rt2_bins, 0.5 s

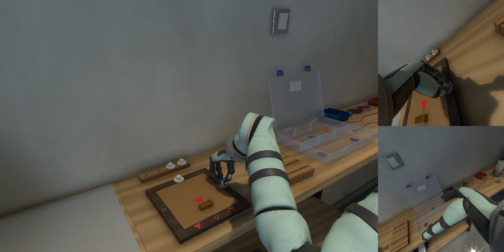R 374 -86 382, 23 79 -57, 88 -42 -22, 81, tips 13 -10 103, 18 89 104, 3 90 105. L 407 501 31, 1 1 -100, -77 -64 -1, 5, tips 13 -28 105, 21 -46 106, 6 -46 105. Base. Camera -121 669 413, 92 -14 -37, -17 -98 -5

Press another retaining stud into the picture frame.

0 128 127 128 128 128 128 0 128 128 128 128 128 128 128 128 128 128 127 126 128 128 128 255 128 126 127 128 128 128 128 130 126 128 128 128
